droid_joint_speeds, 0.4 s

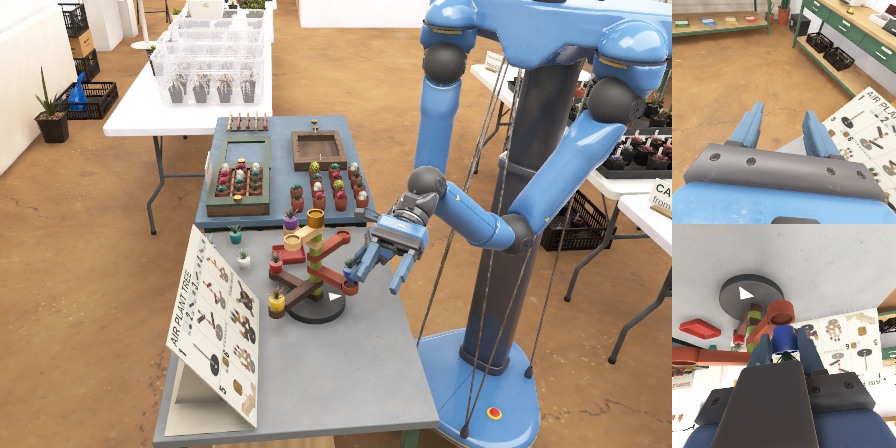R joints -24 1 116 -33 -101 -122, 482 -169 175, 40 -41 -82, 71 70 0, 38. L joints -25 29 102 -31 -79 -154, 696 45 383, 85 15 -50, 17 -99 0, 56. Torso joints 705. Base. Camera 1343 476 989, -65 -54 -53, -65 76 2

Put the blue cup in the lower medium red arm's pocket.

[-0.01, -0.02, -0.02, -0.01, 0.05, 0.03, 0.68, 0.00, 0.00, 0.00, 0.00, 0.00, 0.00, 0.41, 0.000, 0.000, 0.000, 0.000]
